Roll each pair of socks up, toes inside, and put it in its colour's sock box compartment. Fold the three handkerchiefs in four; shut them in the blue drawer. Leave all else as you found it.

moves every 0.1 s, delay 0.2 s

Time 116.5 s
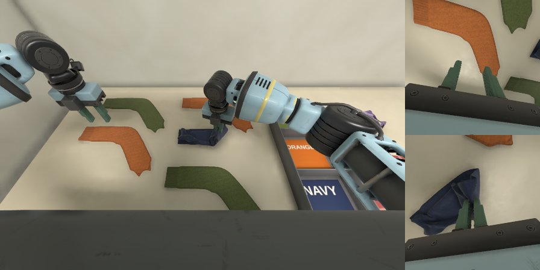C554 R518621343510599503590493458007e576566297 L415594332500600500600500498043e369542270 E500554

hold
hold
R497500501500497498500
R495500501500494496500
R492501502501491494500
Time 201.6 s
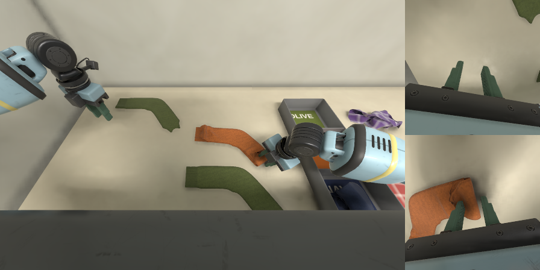C554 R561633315488597523546526415033e630566259 L415597338501600500593499465036e372548274 E500554

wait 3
R500501500
R500502500
R499503500
R499502501
R500502501500500500493
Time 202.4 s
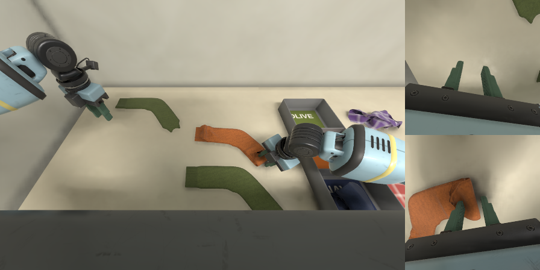C554 R561634315488597523546526415033e630567259 L415597338501600500593499465036e372549274 E500554

R499502501
R499502501500500500494
R499501502
R499501502499500500492
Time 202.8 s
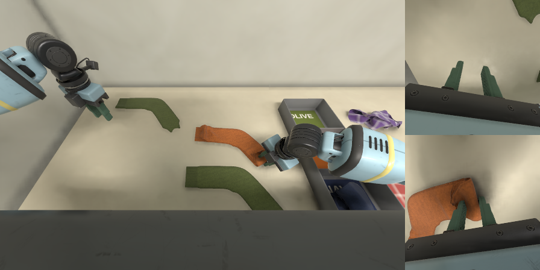C554 R561635315488597523546526415021e630567260 L415597338501600500593499465036e372549274 E500554

R499501502
R500502501500500500493
R499502502500500500494
hold
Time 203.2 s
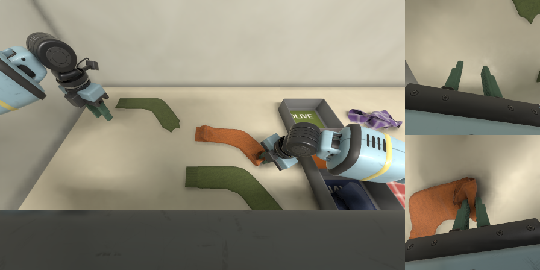C554 R560634316488597523546526415008e630567260 L415597338501600500593499465036e372549274 E500554

R500502501
hold
hold
hold
hold
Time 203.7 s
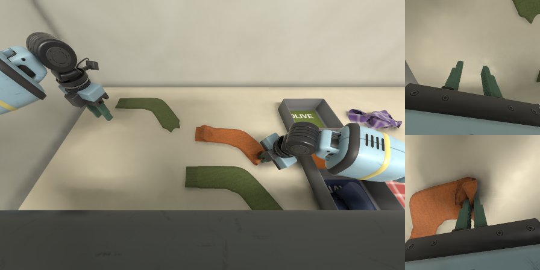C554 R560634317488597523546526415007e629567261 L415597338501600500593499465036e372549274 E500554

R500498501497500499500
R500495502495499497500
R499492504492498495500
R498489505489498493500
R496488506488497493500
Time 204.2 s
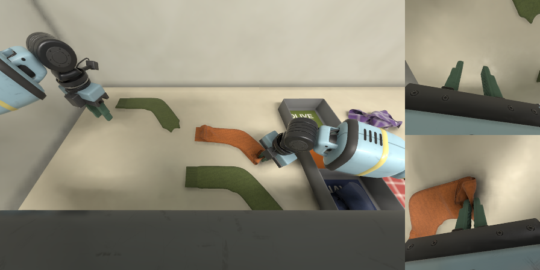C554 R560632317491598516548518414007e627567264 L415597338501600500593499465036e372549274 E500554

R495490507489496493500
R494492508489495492500
R494493508489495493500
R494494508491496494500
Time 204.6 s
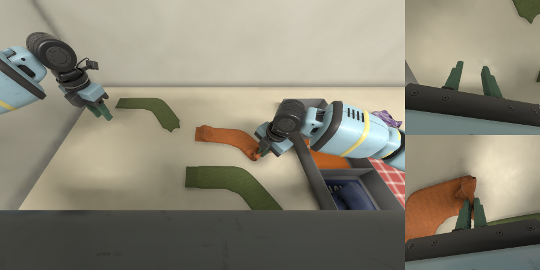C554 R558628320500600501553501415007e621566272 L415597338501600500593499465036e372548274 E500554

R496496506494497495500
R497499503
hold
R500500500500500500500
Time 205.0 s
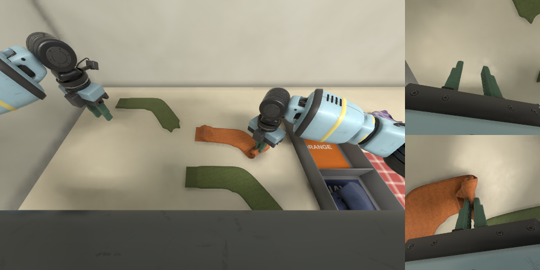C554 R556626323508599489557486419007e612565281 L415597338501600500593499465036e372548274 E500554

hold
hold
R499500502498499498500
R498500503495498496500
R495501505492497494500
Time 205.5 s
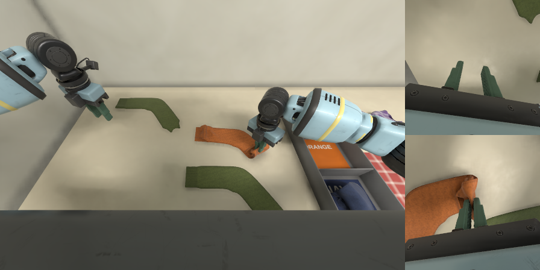C554 R556626323509599488557485419007e611565282 L415597338501600500593499465036e372549274 E500554

R494501506490497493500
R495501506489496492500
R495501505489496492500e470497517
R495503505490496492500e470493516
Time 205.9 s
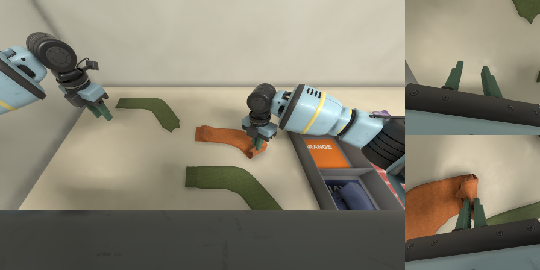C554 R554626325520595475558468425007e601565289 L415597338501600500593499465036e372548274 E500554

R495504505491496492500e470491515
R495507505492497493500e470493513
R496509504493498494500e471496511
R497509503494498495500e476498508
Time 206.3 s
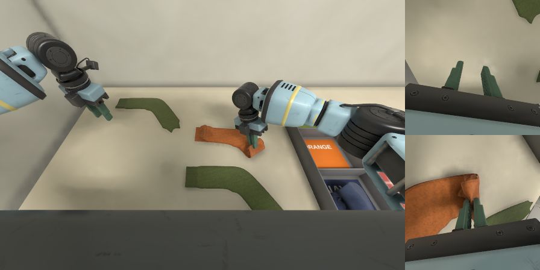C554 R552628328532587463558451434007e588562295 L415597338501600500593499465036e372549274 E500554

R498507502496498496500e481499505
R499504501
hold
hold
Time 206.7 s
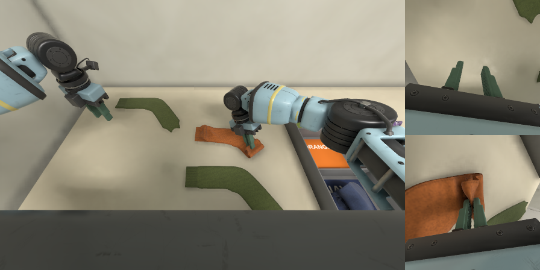C554 R551631329537583458556444439007e580562298 L415597338501600500593499465036e372548274 E500554

hold
R499500502500500500504
R498499503500500500515
R497499503
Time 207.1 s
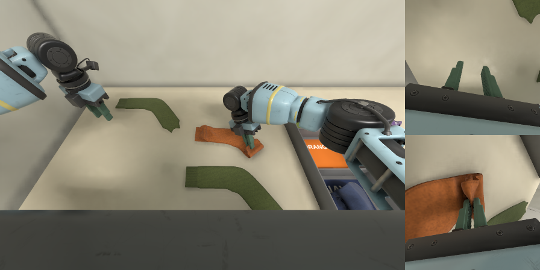C554 R551631329537583458556444439010e580562298 L415597338501600500593499465036e372549274 E500554

R497498503
hold
hold
hold
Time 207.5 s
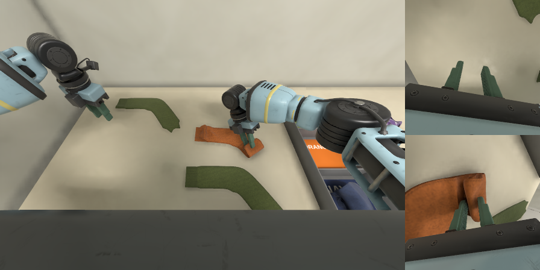C554 R550631330537583458556444439022e578562298 L415597338501600500593499465036e372549274 E500554

hold
hold
R499500500500500499500
hold
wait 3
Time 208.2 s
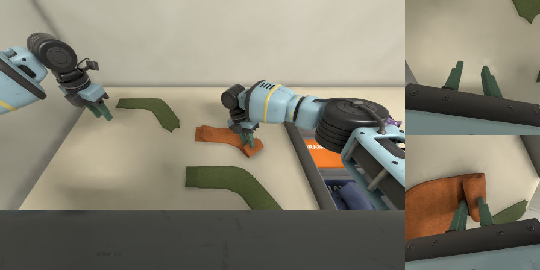C554 R550631330538583458556444439022e577562298 L415597338501600500593499465036e372549274 E500554

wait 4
R497498504502500502504
R493495507504500503508
R493491507507500505500
R496489504509500508500
R500486502511500510500
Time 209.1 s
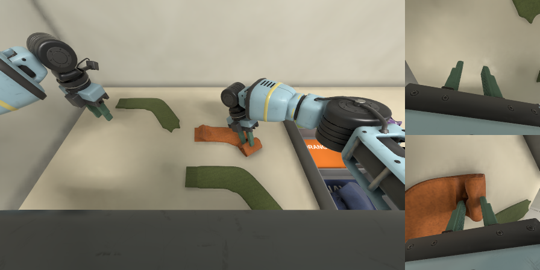C554 R548629332535586463558449436030e579560298 L415597338501600500593499465036e372549274 E500554

R501486499511500511504
R502487497511500511500
R503488496511500511503
R505489496512501511500e537492484
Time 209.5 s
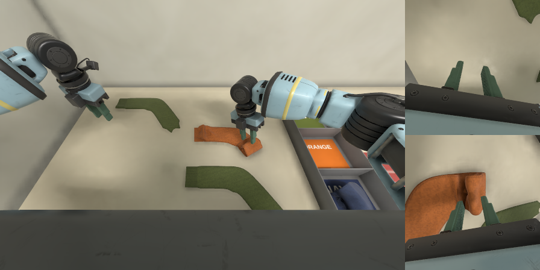C554 R548623332521595479564470429034e594556294 L415597338501600500593499465036e372549274 E500554

R506492495512501511500e536493482
R506495494511501511500
R506496493511502511500
R507497492511504510500
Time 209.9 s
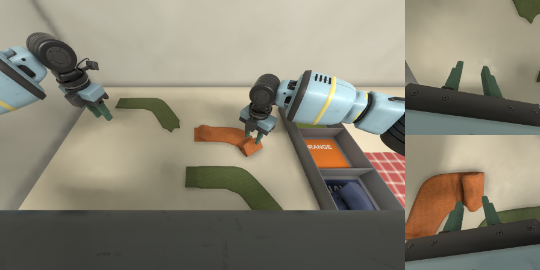C554 R550619330505600496566494426037e609554287 L415597338501600500593499465036e372549274 E500554

R509498490512504510500
R511498489512503510500
R512498488511503510500
R510498490509503508500
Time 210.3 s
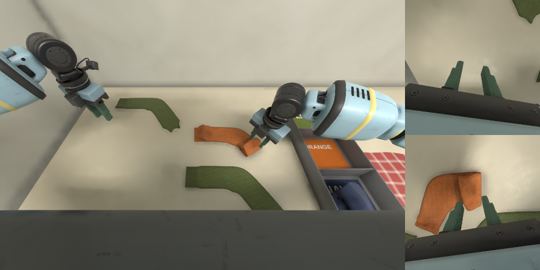C554 R554618326490598514562517423037e622555274 L415597338501600500593499465036e372549274 E500554

R507499492506502506500
R503499496503501503500
R501500499501500501500
hold
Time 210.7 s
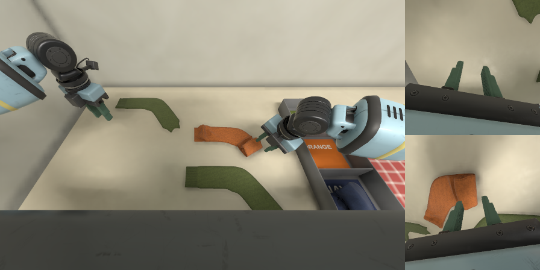C554 R557617322482595525557530424037e630555265 L415597338501600500593499465036e372549274 E500554

hold
R497504503501502501500
R493509506502503502500
R491516508503505502500
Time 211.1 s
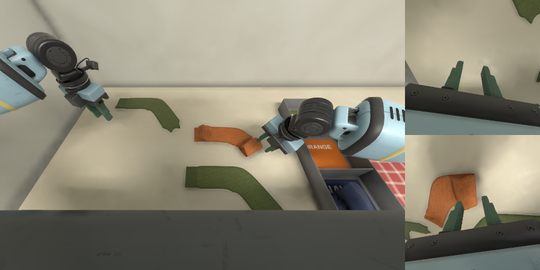C554 R556618323482595526556532424037e630555265 L415597338501600500593499465036e372549274 E500554

R492520508503507502500
R494522505503505502500
R498523502502503502500e498508500
R500520500
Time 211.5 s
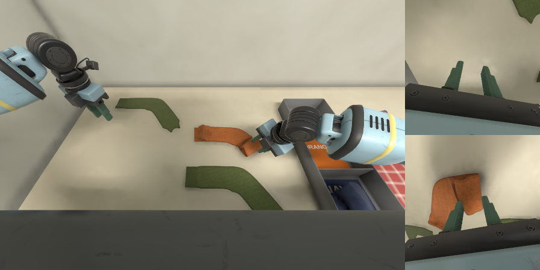C554 R553626326481593531550536421037e627560267 L415597338501600500593499465036e372548274 E500554

R500514500
R500507500
hold
hold
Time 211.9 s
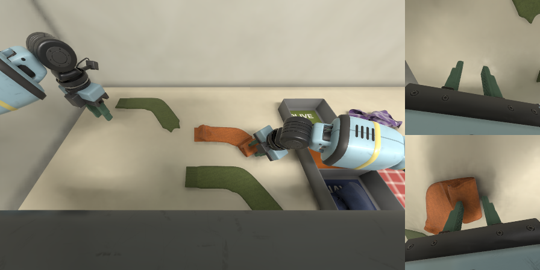C554 R553632326480593532548538421037e626562267 L415597338501600500593499465036e372548274 E500554

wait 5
R500501500
hold
R500502500
R499502501
R499502501
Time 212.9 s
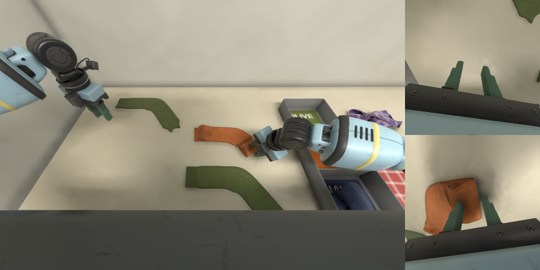C554 R553633326480593532548538421037e626563267 L415597338501600500593499465036e372549274 E500554

R500502501
R500501501500500500492
R499501501
R499501502500500500490
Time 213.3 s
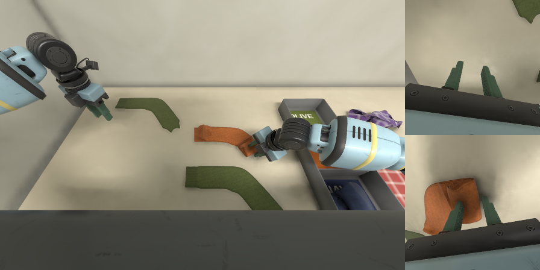C554 R553633326480593532548537421037e626563267 L415597338501600500593499465036e372549274 E500554

R499501502
R499500502500500500490
R499501502500500500490
R499502502500500500494
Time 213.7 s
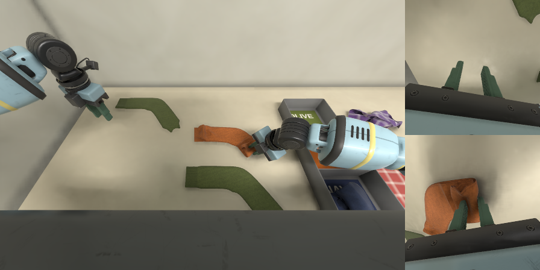C554 R553634327480593532548538421015e626563268 L415597338501600500593499465036e372549274 E500554

R498502502500500500494
R499501502
hold
R500502501
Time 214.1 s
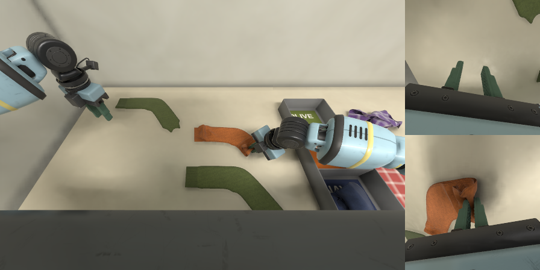C554 R552634328480593532548538421009e625564269 L415597338501600500593499465036e372549274 E500554

hold
hold
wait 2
R500498501497499498500
R499495501494498496500
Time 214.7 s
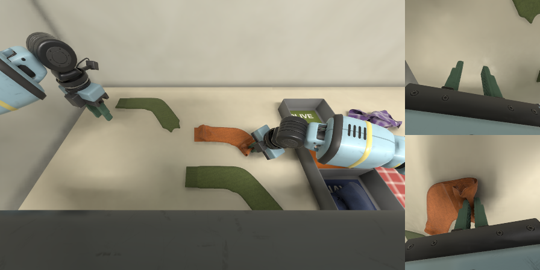C554 R552634328480593532548538421009e625564269 L415597338501600500593499465036e372549274 E500554

R498492503492497494500
R497489504490496492500
R497488505489494492500
R496489505489493492500
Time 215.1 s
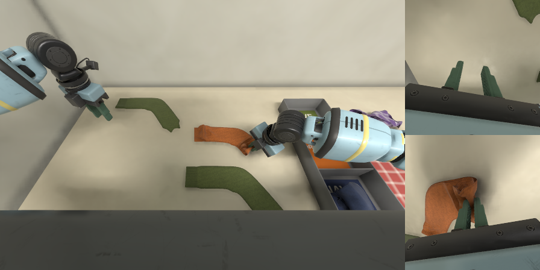C554 R552631329485596523553527420009e621561275 L415597338501600500593499465036e372549274 E500554

R495491506490492492500
R493491507491490491500
R492493507491489491500
R491493508491490492500
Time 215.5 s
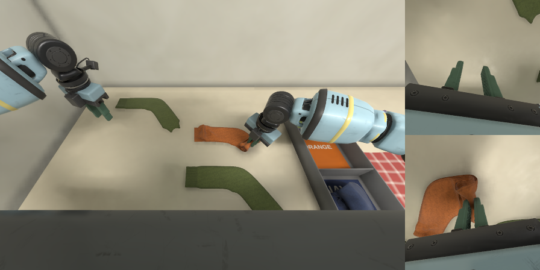C554 R550626331496600506564508423008e612558284 L415597338501600500593499465036e372549274 E500554

R492495507492492493500
R494497506495494495500
R497499502
hold
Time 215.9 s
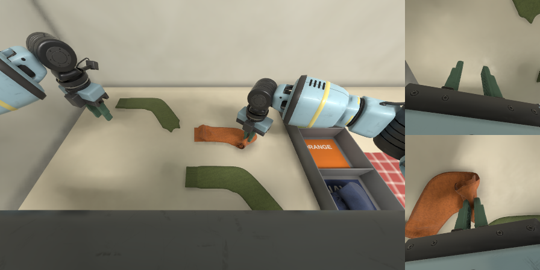C554 R546624334507600494573491433008e601557291 L415597338501600500593499465036e372548274 E500554

R500500500500500500500
hold
hold
R498500502498498497500
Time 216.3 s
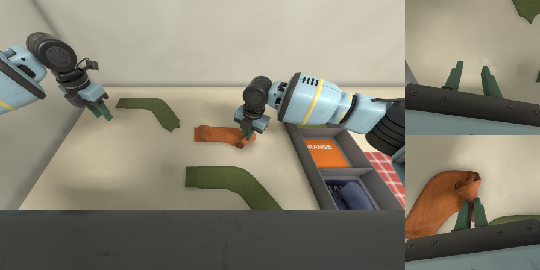C554 R546624335508599493574490434008e601557291 L415597338501600500593499465036e372549274 E500554

R496500504496496495500
R493501506495494492500
R491502507493492490500
R491503507492491489500
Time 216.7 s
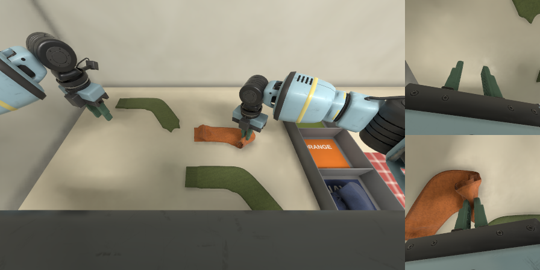C554 R545624336513599490576483437008e594556294 L415597338501600500594499465036e372549274 E500554

R491503507493491489500
R492504506494492490500
R492505506494493491500
R492508506495494492500
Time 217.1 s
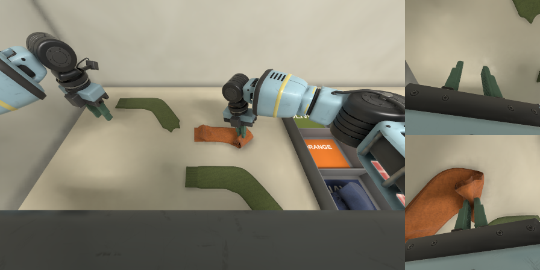C554 R541625339528594482579467448008e582557298 L415597338501600500593499465036e372548274 E500554

R491509505496495493500
R494509504497496494500
R496507503498497496500
R498504501
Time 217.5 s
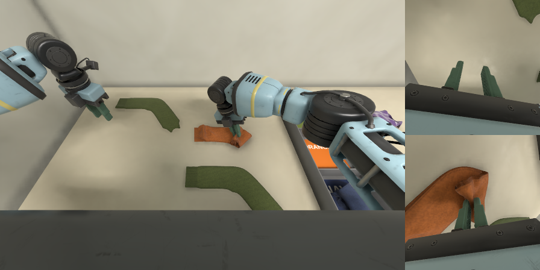C554 R537628341542588478578453459008e565560300 L415597338501600500593499465036e372548274 E500554

R499502500500500499500
hold
hold
hold
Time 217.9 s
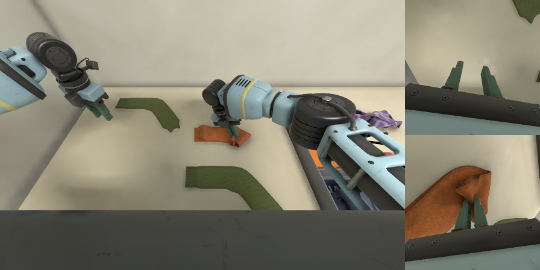C554 R537630342545586477577450461008e562561300 L415597338501600500593499465036e372549274 E500554

R499499501500500500504
R497498502500500500516
R496498502
R496499502501499501500
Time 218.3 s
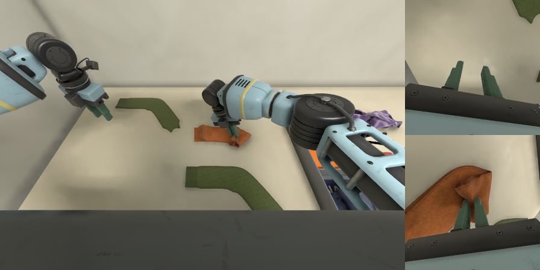C554 R536629342545586477577449461019e561560300 L415597338501600500593499465036e372549274 E500554

hold
R500499500500500500500
hold
R499500500
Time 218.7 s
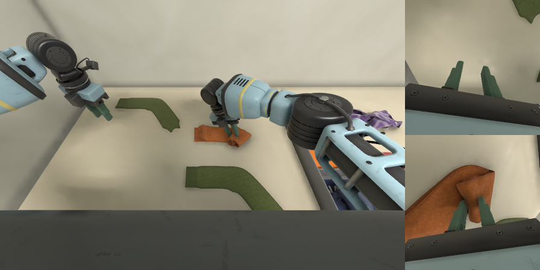C554 R535629343545587478578451461024e561560300 L415597338501600500593499465036e372549274 E500554

hold
hold
hold
R495498502501500502504
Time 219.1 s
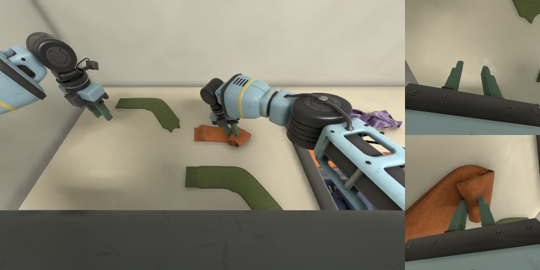C554 R535629343545587478578450461024e560560300 L415597338501600500593499465036e372549274 E500554

R491495504502500504508e499493501
R491491504504500507500e511489502
R495488503505501511503
R500485500506501514500
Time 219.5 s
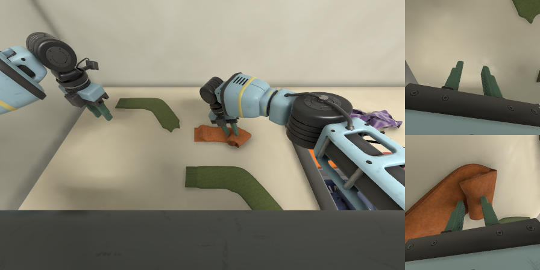C554 R532628344541589480579454460032e561558301 L415597338501600500594499465036e372549274 E500554

R504483499507500515503
R506484498507500514500
R506487497507501514500
R507491497507502514500
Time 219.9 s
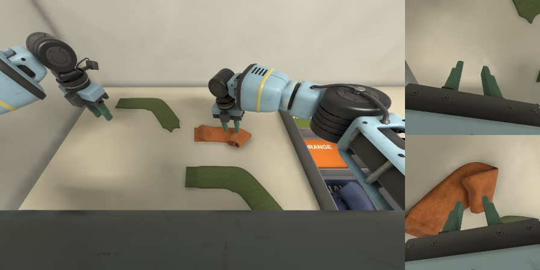C554 R533621344523597489587475457038e579554299 L415597338501600500593499465036e372549274 E500554

R508495496507503514500
R509497496507505513500
R510497495507506512500
R512497495507507512500e536501481
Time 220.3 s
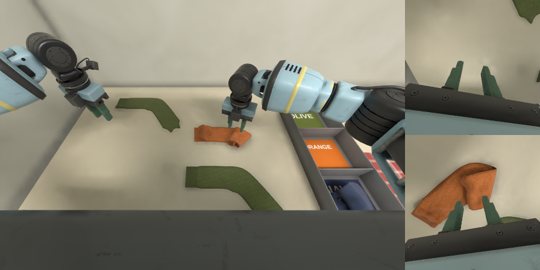C554 R536618342502600500588498452038e596554294 L415597338501600500593499465036e372549274 E500554

R513499494507507512500e536502479
R514499493507507512500e535504476
R515498492507507512500e534505474
R513497494506505510500e527503477
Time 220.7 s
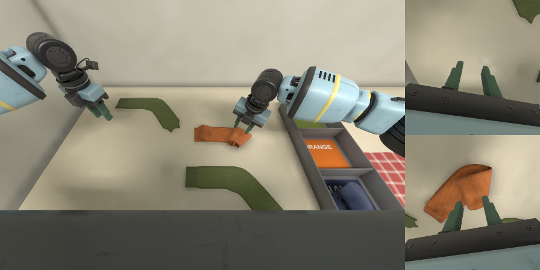C554 R541617340485598512581519445038e611555284 L415597338501600500593499465036e372548274 E500554

R509500495504504507500
R505500498503502504500
hold
hold
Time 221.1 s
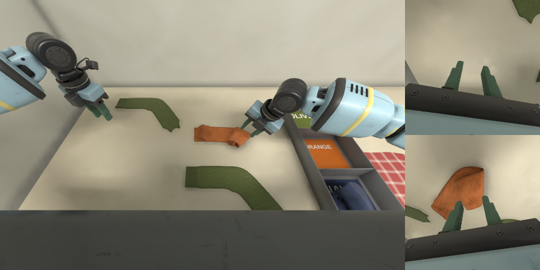C554 R546616337474594521573534441038e620557277 L415596338501600500593499465036e372549274 E500554

hold
R499505501500502501500
R498510502501505502500
R497517503503508503500
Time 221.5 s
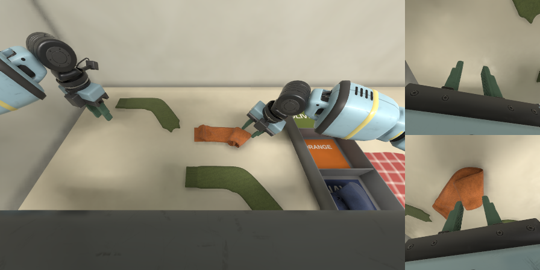C554 R546616337473594522573535441038e620557276 L415597338501600500593499465036e372548274 E500554

R497522503504510504500
R499525502503509503500
R500524502502506502500
R499519501
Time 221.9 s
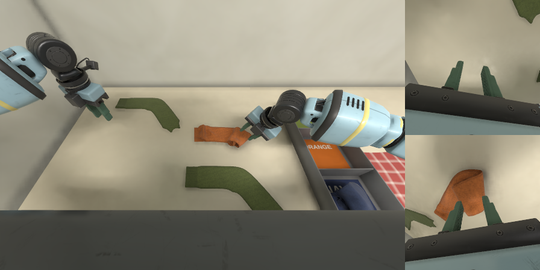C554 R545623338472592528565540435038e620561275 L415597338501600500593499465036e372548274 E500554

R500514500
R500507500
hold
hold
